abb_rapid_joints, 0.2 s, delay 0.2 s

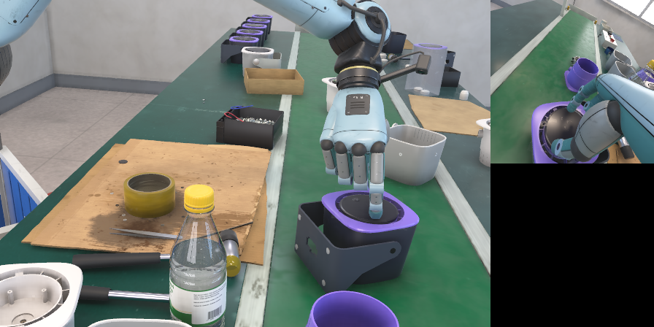R joints -66 31 1 84 -36 80 136, 646 574 118, 14 11 -98, 58 -81 -1, 34, tips 24 16 149, 25 89 149, 6 48 76, -12 49 68, -26 49 62. Camera 1038 7 448, -71 58 -40, 62 79 5
MoveAbsJ [-66.5,30.6,0.6,84.0,-36.4,80.3,135.5], vmax, fine, tool0;
g_MoveTo 34.5;
Set_thumb [24.4,16.4,149.3];
Set_index [25.1,89.1,149.2];
Set_middle [6.4,48.2,76.0];
Set_ring [-12.1,49.2,67.6];
Set_little [-25.7,48.6,61.5];

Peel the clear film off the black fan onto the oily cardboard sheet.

MoveAbsJ [-66.6,30.8,0.5,83.5,-36.6,80.9,135.3], vmax, fine, tool0;
g_MoveTo 37.9;
Set_thumb [24.1,14.5,147.4];
Set_index [25.1,90.4,149.1];
Set_middle [6.4,47.9,76.3];
Set_ring [-12.3,49.4,67.2];
Set_little [-25.2,48.6,61.5];
